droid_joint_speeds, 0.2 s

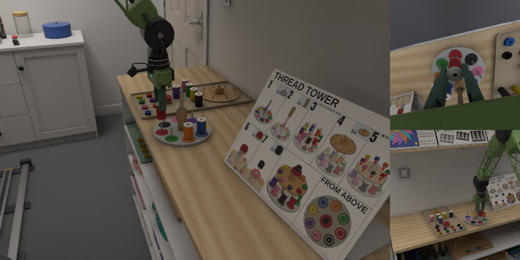R joints 5 36 108 0 36 -5, 804 -68 921, 0 0 -100, 0 100 0, 30. Torso joints 597. Base. Camera 535 -995 1369, 34 81 -48, 92 -39 0

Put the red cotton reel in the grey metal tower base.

[0.00, 0.02, 0.02, 0.00, -0.04, 0.00, 1.00, 0.000, 0.000, 0.000, 0.00]
